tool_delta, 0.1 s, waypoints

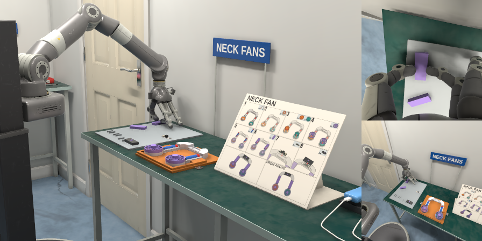R -100 558 2232, 0 100 0, 67 0 -74, 22, tips 0 -26 158, 30 118 163, 0 20 160, -30 116 164. Camera 1378, 0 24 97, 100 -1 0

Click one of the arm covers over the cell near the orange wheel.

R500499500500500500485t500505498i500497502m500492496r500494504
